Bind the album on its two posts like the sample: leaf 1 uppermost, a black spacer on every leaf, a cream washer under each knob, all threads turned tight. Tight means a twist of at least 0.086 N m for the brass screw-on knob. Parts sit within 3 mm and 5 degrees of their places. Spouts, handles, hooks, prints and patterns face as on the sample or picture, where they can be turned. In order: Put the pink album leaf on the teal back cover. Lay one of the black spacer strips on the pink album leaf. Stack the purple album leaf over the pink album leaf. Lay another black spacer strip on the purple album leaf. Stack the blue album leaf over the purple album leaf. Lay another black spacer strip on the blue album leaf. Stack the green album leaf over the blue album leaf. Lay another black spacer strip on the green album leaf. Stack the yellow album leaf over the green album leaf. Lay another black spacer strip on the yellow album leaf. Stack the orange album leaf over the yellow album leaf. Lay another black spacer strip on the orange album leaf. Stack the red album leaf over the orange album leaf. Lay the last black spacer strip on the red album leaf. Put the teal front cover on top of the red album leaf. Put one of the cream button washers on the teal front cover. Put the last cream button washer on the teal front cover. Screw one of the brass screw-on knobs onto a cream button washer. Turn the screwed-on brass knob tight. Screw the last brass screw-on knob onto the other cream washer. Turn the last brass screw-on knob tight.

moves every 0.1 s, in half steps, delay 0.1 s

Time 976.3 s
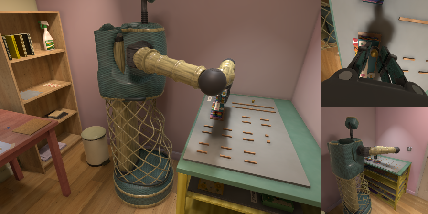C525 R606633558500600500592500461027e554567449

R500500502500400500500e502494500
R500500500500400500500e500498500
R500498500500398500500
R500500500500398500500e500492500
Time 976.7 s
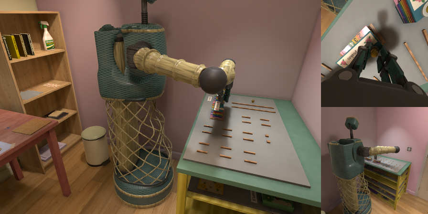C525 R606633558500600500597500525027e554565449

R500500502500400500500e500498500
R500500500500400500500e500496500
R500500500500398498500e501492502
R500500502500398498500e500494500
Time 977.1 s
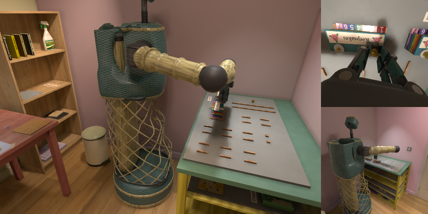C525 R606633558500600500545500589027e555563449

R500498502500400500500e502492500
R500498500498400500500e501490502
R500500500498400500500e502492500
R500498500500400500500e500490502
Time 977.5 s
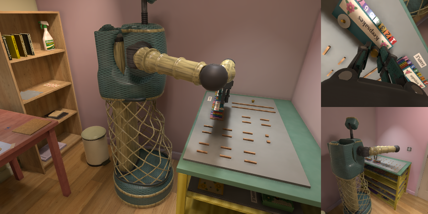C525 R606633558500600500471500596027e555562449

R498502501500402502500e502496500
R502496500500410500500e502492499
R500504502500440500500
hold
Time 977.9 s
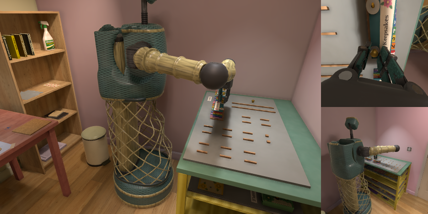C525 R606633558500600500417500556027e555560449

R498500500500496500500
R500498500
R500498500500502500480
R500500502500516500500
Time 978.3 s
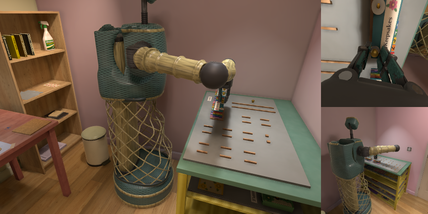C525 R606633558500600500415500552027e555559449

R500500502500534500500
R500500502500560500500
R500500500500586500500
R500500500500598500500
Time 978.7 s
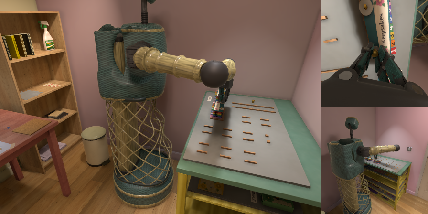C525 R605633558500600500437500578016e555558449

R500500500500600500500
R500500502500602500500
R500500502500602500500
R500500502500600500500
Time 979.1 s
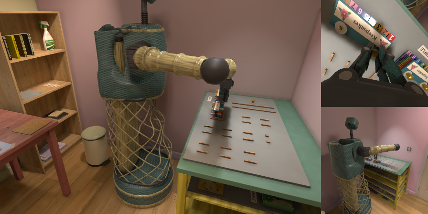C525 R606633558500600500508500600016e555555450

R500500500500600500500
R500500500500602500500
R500500500500602500500
R500500502500600500500
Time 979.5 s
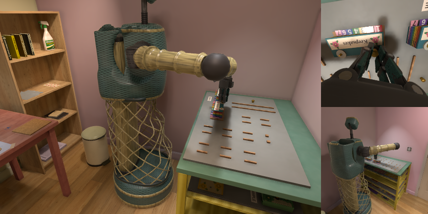C525 R606633558500600500574501567016e556551450

R500500502500600500500
R500500502500602498500
R500500502500602498500
R500500500500600500500
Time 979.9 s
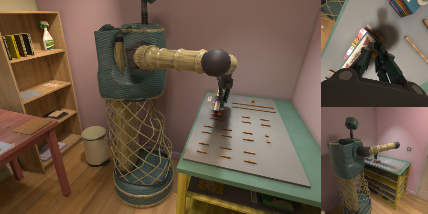C525 R605633558500600500600500498016e556547451

R502500500502600500500e490600483
R500500500500602500500
R500502498500612500500
R500502500500610500500
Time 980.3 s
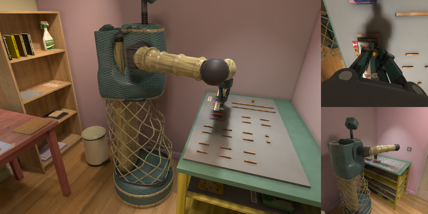C525 R605633558500600500580500440016e555556450

R501500502500602500500
R501500502500600498500
R500502500500600500500
R500502500500580500500
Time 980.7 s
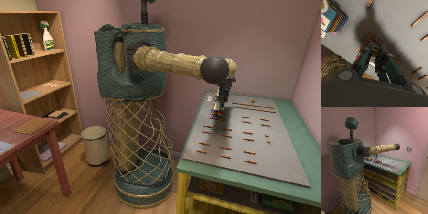C525 R605633558500600500505500400016e555554450

R500500500500552500500
R500500500500538500500
R500500500500488500500e500502500
R500500500500472500500
